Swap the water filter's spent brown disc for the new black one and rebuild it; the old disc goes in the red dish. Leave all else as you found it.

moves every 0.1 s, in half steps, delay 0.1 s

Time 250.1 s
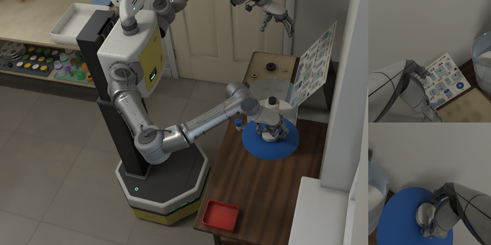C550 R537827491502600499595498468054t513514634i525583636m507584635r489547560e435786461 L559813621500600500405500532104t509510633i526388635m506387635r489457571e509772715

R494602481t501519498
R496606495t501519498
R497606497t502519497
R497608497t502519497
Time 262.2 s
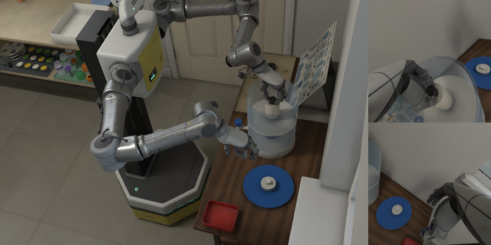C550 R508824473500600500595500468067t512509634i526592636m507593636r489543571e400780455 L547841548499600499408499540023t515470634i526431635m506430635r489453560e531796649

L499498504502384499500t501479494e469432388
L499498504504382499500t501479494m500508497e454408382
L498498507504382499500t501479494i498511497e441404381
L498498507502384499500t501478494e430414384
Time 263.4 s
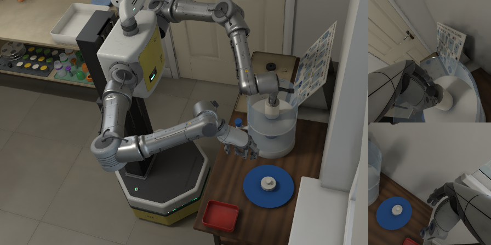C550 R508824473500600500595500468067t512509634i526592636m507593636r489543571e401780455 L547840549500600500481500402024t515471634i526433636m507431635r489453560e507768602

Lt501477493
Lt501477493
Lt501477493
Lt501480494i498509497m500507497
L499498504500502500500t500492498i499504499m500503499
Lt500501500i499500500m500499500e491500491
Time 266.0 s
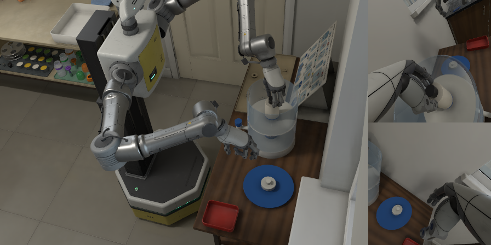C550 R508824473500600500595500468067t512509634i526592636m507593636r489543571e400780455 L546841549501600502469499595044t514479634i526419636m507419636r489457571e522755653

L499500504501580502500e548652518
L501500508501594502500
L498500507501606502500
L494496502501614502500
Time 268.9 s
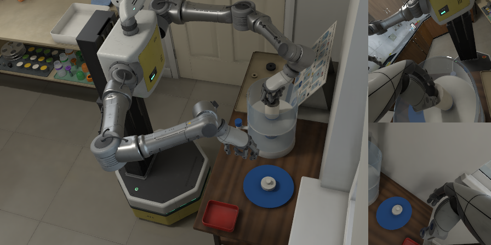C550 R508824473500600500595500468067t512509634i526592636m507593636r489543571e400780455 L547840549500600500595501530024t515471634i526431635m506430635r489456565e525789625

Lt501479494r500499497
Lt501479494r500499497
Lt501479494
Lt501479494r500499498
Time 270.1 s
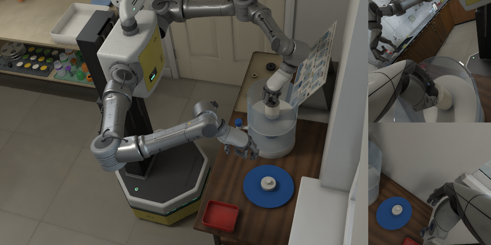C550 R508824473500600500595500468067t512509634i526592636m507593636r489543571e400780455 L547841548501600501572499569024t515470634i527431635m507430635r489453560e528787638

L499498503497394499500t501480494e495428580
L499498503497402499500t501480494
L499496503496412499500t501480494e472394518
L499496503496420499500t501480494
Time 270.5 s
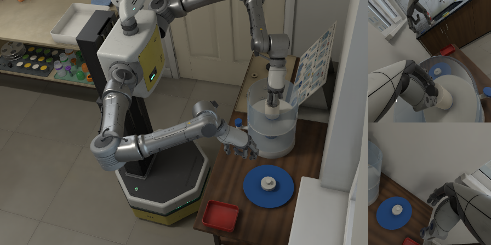C550 R507824473500600500595500468067t512509634i526592636m507593636r489543571e400780455 L547841548500600501507499600024t515470634i527431635m507430635r489453560e528773655

L497498505497428499500t501480494
L497498505500424500500t501480494e494488496
L497498505500408500500t501480494
L501498504497390499500t501480494
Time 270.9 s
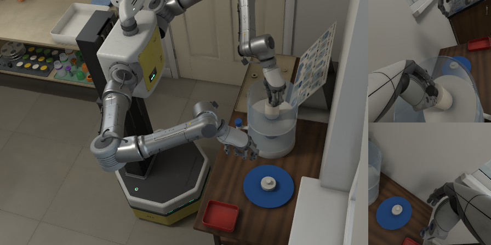C550 R508825472500600500595500468067t512509634i526592636m507593636r489543571e400780455 L546841548499600501453499588024t515470634i527431635m507430635r489453560e523758654

L501498502499384496500t501480494
L500498500501382497500t501480494
L501498502502382499500t501480494e476490390
L501496502502382499500t501480494
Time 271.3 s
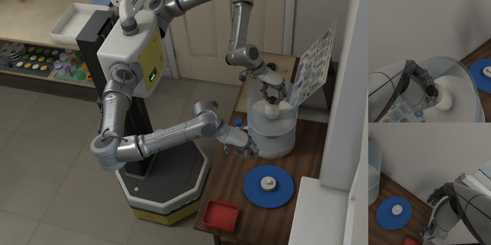C550 R507824473500600500595500468067t512509634i526592636m507593636r489543571e400780455 L547840548499600500404500526024t515471634i527432635m507430635r489453560e523760644

L499496504502382499500t501479494m500509497
L499498504504382499500t501479494e458512379
L499498504504382499500t501479494e452516381
L497496503502382499500t501478493
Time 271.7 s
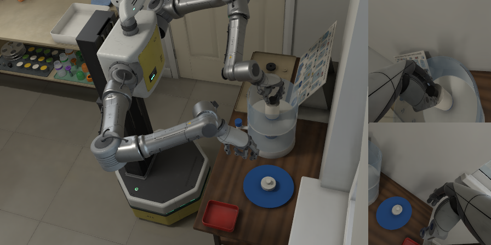C550 R508824473500600500595500468067t512509634i526592636m507593636r489543571e401780455 L547840548500600499416500446024t515471634i526432635m507431635r489453560e516760622

L497498505503382501500t501478494e456548399
L497498505503396501500t501479493e449542403
L495496504503438501500t501478493
L495496504500478500500t501478493
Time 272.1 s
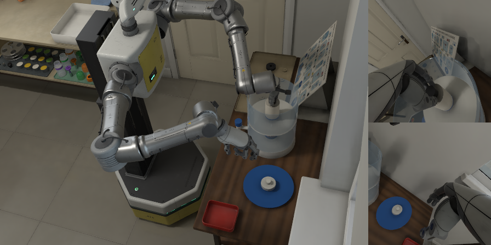C550 R508825473500600500595500468067t512509634i526592636m507593636r489543571e401780455 L547840548500600500476500403023t515471634i526432635m507430635r489453560e507765603

L497498505t501479494
Lt501479494
Lt501479494
Lt500486496i498506498m500506497
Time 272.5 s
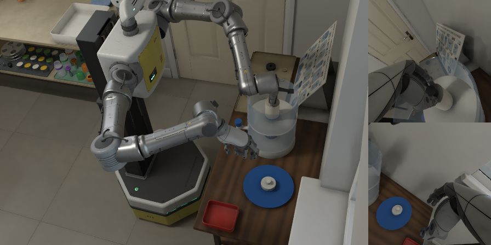C550 R508824473500600500595500468067t512509634i526592636m507593636r489543571e401780455 L547840548500600500479500402024t515471634i526432635m507430635r489453560e505766601

Lt500497500i500502500m500501500
Lt500501500i500499500m500499500
hold
L497498503500502500500t500500499i500499500m500499500
L497498503500504500500t500500499i500499500m500499500
L497498505500518500500t500503500i500496500m500496500
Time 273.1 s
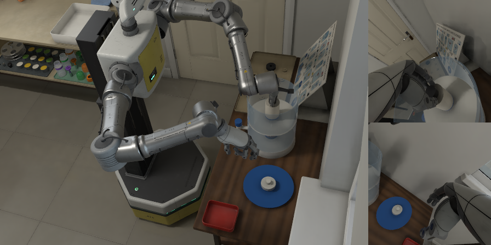C550 R508824473500600500595500468067t512509634i526592636m507593636r489543571e401780455 L547840549500600500479500402028t515473634i527430635m507429635r489453560e505766601

L499498504500558500500t499507500i499490500m500491500r500502504e507466527
L499496504500596500500t499507500i499490500r500503507
L497496505500612500500t499504500r500503507
L497498503498616501500t500501500i500498500r500501506e529454585
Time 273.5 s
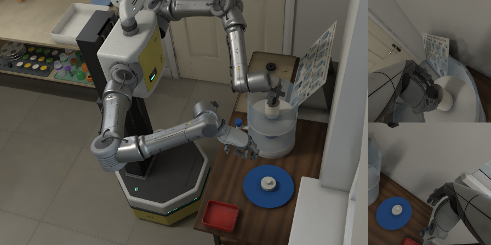C550 R508824473500600500595500468067t512509634i526592636m507593636r489543571e401780455 L547840549500600501445501417041t514479634i526421636m507421635r489455564e507759607

L497498503498618501500r500500504
L497498503498618501500t500499500r500500503
L497500503498618501500e538496607
L497498503498618501500
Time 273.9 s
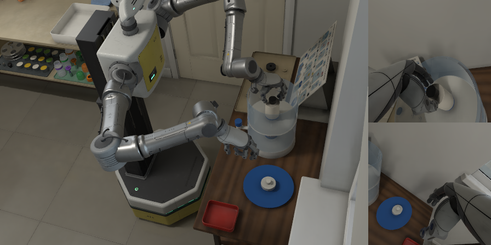C550 R508824473500600500595500468067t512509634i526592636m507593636r489543571e401780455 L547840549501600501401501484044t514480634i526419635m507419635r489456570e514751626

L497498503499618503500e535518606
L497498505497614503500
L499498504497606503500e516514568
L499500504497596503500e497488528
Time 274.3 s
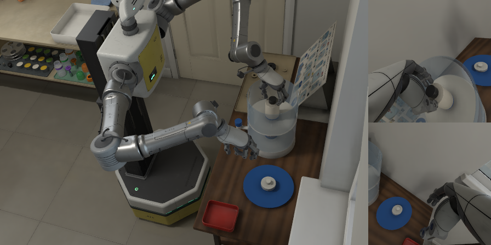C550 R508824473500600500595500468067t512509634i526592636m507593636r489543571e400780455 L546840549501600502428499569044t514479634i526419635m507419635r489457571e521753649

L499498503496584501500
L500494500496570499500e499498498
L502494499498562501500e527554518
L501498502498560501500e547604535
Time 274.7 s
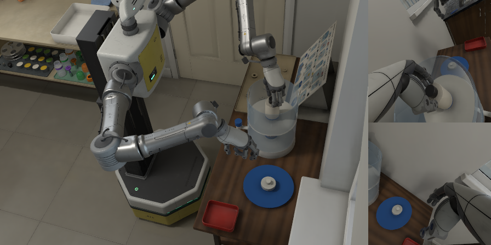C550 R508824473500600500595500468067t512509634i526592636m507593636r489543571e400780455 L546840549501600501472500596044t514479634i526419635m507419635r489457571e519750650

L500500506501572502500e555650532
L500500506500586500500e545656502
L498498507501602502500
L495498504501612502500
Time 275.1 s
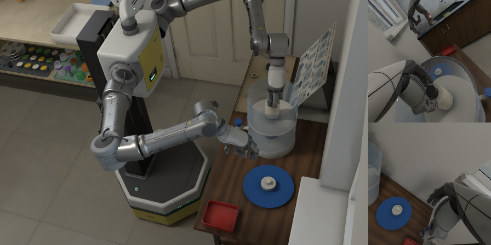C550 R508824473500600500595500468067t512509634i526592636m507593636r489543571e400780455 L547840549501600500522500598044t514479634i526419635m507419635r489457571e529775656

L494498502501616502500e492560374
L496500501503618501500
L497498503503598501500e461510359
L495500504503554501500
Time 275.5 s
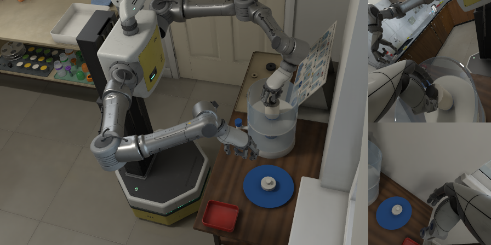C550 R508824473500600500595500468067t512509634i526592636m507593636r489543571e400780455 L547840549500600498586501552044t514479634i526419635m507419635r489457571e528789635

L496498508504516499500
L499498509
hold
Lt500498500i500504500m500503500
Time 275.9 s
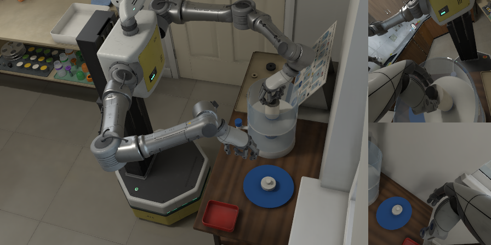C550 R508824473500600500595500468067t512509634i526592636m507593636r489543571e400780455 L546840549499600499595501530044t514479634i526419635m507419635r489457571e525788626

L498498501t501496500i500505500m500505500
L501498502i500505500m500505500
Lt501496501i500505500m500505500
Li500505500m500505500
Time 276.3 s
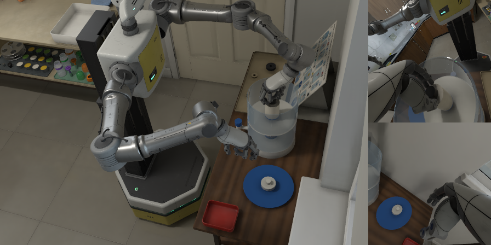C550 R508824473500600500595500468067t512509634i526592636m507593636r489543571e400780455 L547840549500600500595501530036t514476634i526424636m507424635r489457571e525788625

Lt501497500i500506500m500505500
Lt501495500i500506500m500502500
Lt501494500i500506500m500500499
Lt500498500i499500500
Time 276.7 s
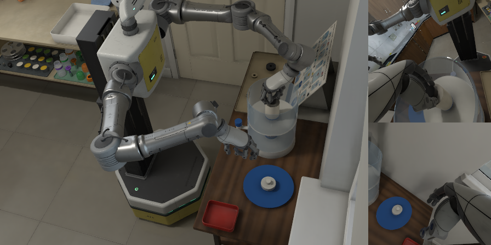C550 R508824473500600500595500468067t512509634i526592636m507593636r489543571e400780455 L547840549500600500595500530028t515472634i526430636m507427636r489457571e525788625

Lt500493498i499505498m500506498
Lt501486496i498509497m499510497r500500497
L497498503500498500500t501482495i498511497m499511497
Lt501481494i498512496m499511496r500500497
L497498503500496500500t501480494m500510497r500500497
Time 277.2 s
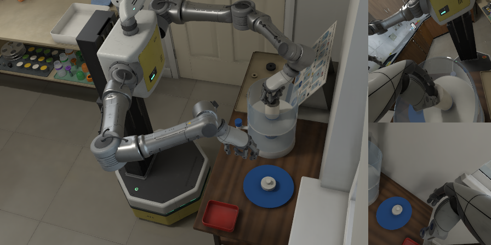C550 R508824473500600500595500468067t512509634i526592636m507593636r489543571e400780455 L547840549500600500595500531024t515470634i526431636m506429635r489457569e525788625

L499498503500474500500t501481494r500500497
L499496503499432498500t501480494r500499497e523484581
L499496504499398498500t501480494i498511497r500499497
L500496506497384499500t501480494r500499497e518456623
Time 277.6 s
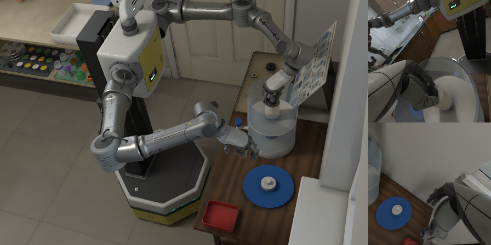C550 R508824473500600500595500468067t512509634i526592636m507593636r489543571e400780455 L547840549500600501586499551024t515470634i526431635m507429635r489456565e527787633

L499496504496386501500t501481494r500499497
L501498504496396499500t501481494m500511496e491422568
L501498502497406499500t501481494r500499498
L501498502497418499500t501481494r500499499e466390501
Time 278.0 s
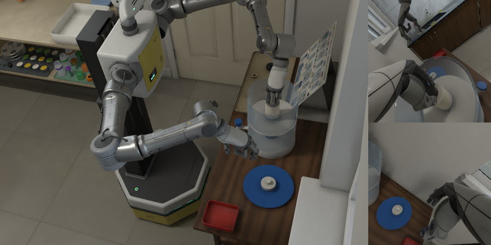C550 R507824473500600500595500468067t512509634i526592636m507593636r489543571e400780455 L547840549500600501518499598024t515469634i527431636m507429635r489455561e527769655

L501498504497428499500t501481494r500499499e458388474
L502496506497434499500t501480494e453400461
L500498506499434498500t501480494
L500498506500424500500t501480494
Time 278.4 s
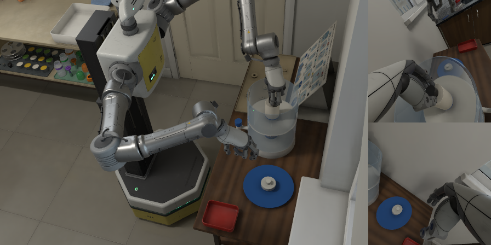C550 R507824473500600500595500468067t512509634i526592636m507593636r489543571e401780455 L547840548500600501467499594024t515470634i526431636m507429635r489454560e519750650

L502498506499412498500t501480494e501504477
L502498506499402498500t501480494
L501498504499392498500t501480494e483492423
L501498504499384498500t501480494
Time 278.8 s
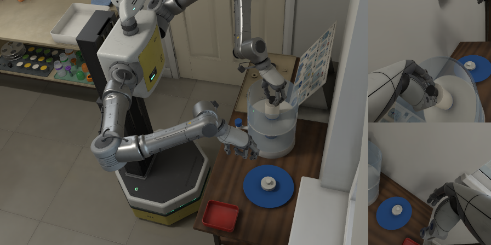C550 R508824473500600500595500468067t512509634i526592636m507593636r489543571e401780455 L547840548499600500423499564024t515470634i527431636m507429635r489454560e519750646

L502498506501382497500t501480494m499510497e461490384
L502498506504382499500t501480494m499509497
L500498506504384499500t501479494
L500498506502384499500t501479494e463534390
